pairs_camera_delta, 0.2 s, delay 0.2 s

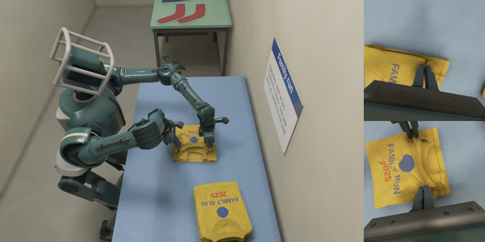R -16 112 1384, 46 62 63, -1 72 -70, 3. L 138 111 1380, 17 69 71, -1 72 -70, 7. Base. Camera 1906, -3 -69 -72

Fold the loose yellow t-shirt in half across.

R: position x=+0 y=+8 z=+4 grip=+1 | L: position x=+0 y=+9 z=+4 rotation rx=+0.0 ry=+0.0 rz=-0.1 grip=+1 | base forward=+0 left=+0 turn_left=+0.0
